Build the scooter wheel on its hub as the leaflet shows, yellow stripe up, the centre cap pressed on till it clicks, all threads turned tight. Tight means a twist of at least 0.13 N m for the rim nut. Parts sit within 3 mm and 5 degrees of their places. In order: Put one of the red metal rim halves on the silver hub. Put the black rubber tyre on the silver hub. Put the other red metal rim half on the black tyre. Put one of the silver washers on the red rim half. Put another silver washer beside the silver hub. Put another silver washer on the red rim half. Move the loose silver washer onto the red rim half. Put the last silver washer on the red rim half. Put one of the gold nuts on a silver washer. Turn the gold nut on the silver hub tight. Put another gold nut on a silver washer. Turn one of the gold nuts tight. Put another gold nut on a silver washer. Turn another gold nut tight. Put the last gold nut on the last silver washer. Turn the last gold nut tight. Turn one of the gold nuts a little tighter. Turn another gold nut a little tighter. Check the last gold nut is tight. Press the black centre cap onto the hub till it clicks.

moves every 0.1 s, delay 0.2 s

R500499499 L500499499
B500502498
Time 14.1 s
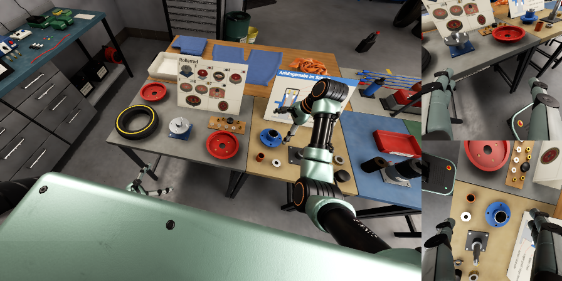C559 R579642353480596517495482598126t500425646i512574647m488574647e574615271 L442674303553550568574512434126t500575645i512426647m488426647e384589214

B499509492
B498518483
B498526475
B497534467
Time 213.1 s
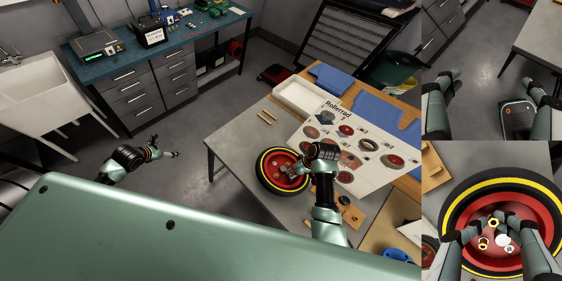C559 R597679309500600499401500489011t500485646i512510647m488516647e580629232 L448664335524579556592500461107t500563645i512439647m488438647e394612234

R500499500500554500500t500506498i500495498m500496499
R501499501500555500500t500510496i500494496m500492497
R501500501501556500500t500510496i500493496m500491497
R501499500501555499500i500493497m500490497
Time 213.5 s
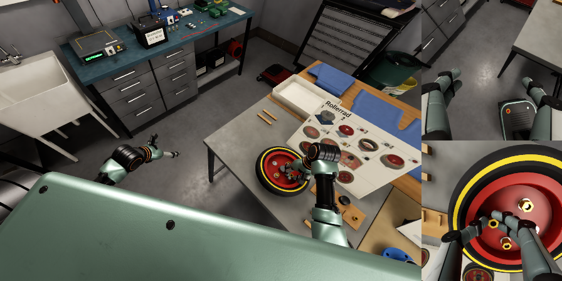C559 R596679308500600499418500558008t500487645i512508647m488516647e580629232 L448664335524579556592500461107t500563645i512439647m488438647e394612234

R501499500500554499500m500491497
R502499500500555500500
R502499500500557500500
R502499499500558499500
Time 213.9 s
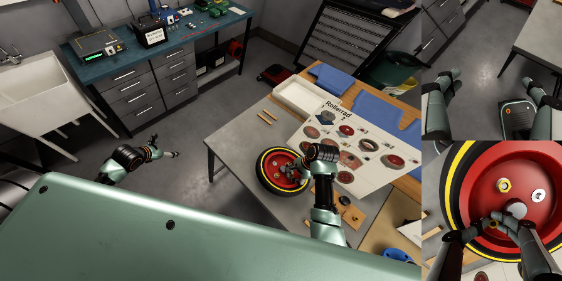C559 R595679308500600500488500599006t500488645i512507646m488515647e579630231 L448664335524579556592500461107t500563645i512439647m488438647e394612234

R502499499500558499500
R502499498500557500500
R501499498500557500500
R501499498500557500500
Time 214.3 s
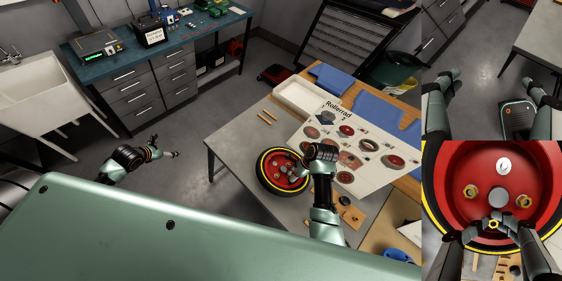C559 R595679309500600500568500573006t500488645i512507646m488515646e579630231 L448664335524579556592500461107t500563645i512439647m488438647e394612233

R501499498500558500500
R501499498500558500500
R500499497499558500500
R500499497499558500500
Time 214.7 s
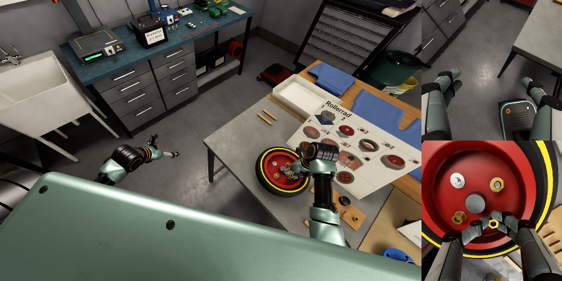C559 R595679309500600501599500484006t500488645i512507646m488515646e578630232 L448664335524579556592500461107t500563645i512439647m488438647e393611233

R500499498500559500500
R499499498500558500500
R499499498500557500500
R499499498500545500500
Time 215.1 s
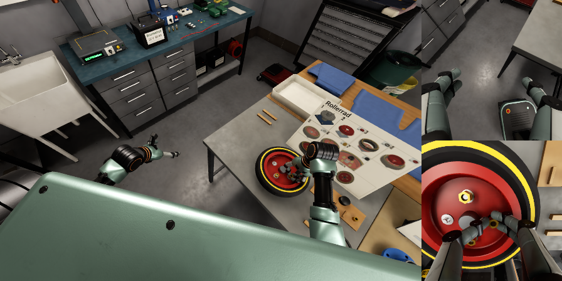C559 R596679310500600500560500420006t500488645i512507646m488515646e578629232 L448664335524579556592500461107t500563645i512439647m488438647e393611233

R498499499500522501500
R497499499
hold
hold
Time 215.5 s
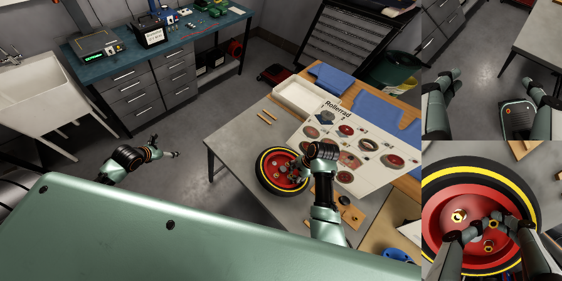C559 R596680310500600500512500401006t500488645i512507646m488515646e579629233 L448664335524579556592500461107t500563645i512439647m488438647e393611234

R497499499500499500500t500505499i500497499m500495499
R497499499500498500500t500499500i500499500m500499500
R497499499500496500500t500498500i500502500m500502500
R497498499500491500500t500497500i500503500m500503500
R496496499500473501500
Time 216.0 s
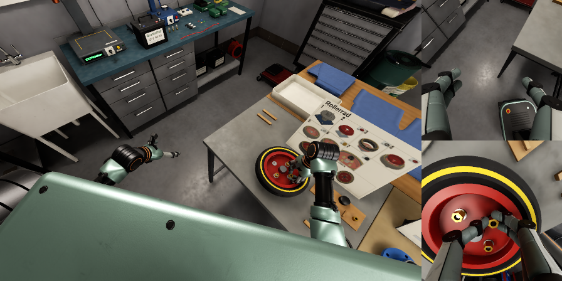C559 R596680310500600500513500401008t500487645i512507647m488516647e579629233 L448664335524579556592500461107t500563645i512439647m488438647e393612234

R496493498500455501500
R497492498500446500500i500499499m500499500
R498494498501445500500m500497499
R498496498500446500500i500497498
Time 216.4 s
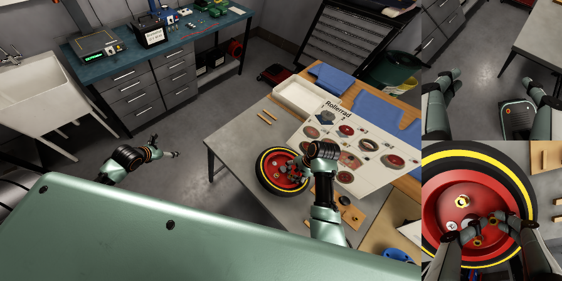C559 R595678310500600500558500419014t500484645i512513647m488519647e579629233 L448664335524579556592500461107t500563645i512439647m488438647e394612234

R500499497500447500500i500499499
R500499498500445500500i500505500
R500499498500445500500i500506500
R500499498500445500500m500500501
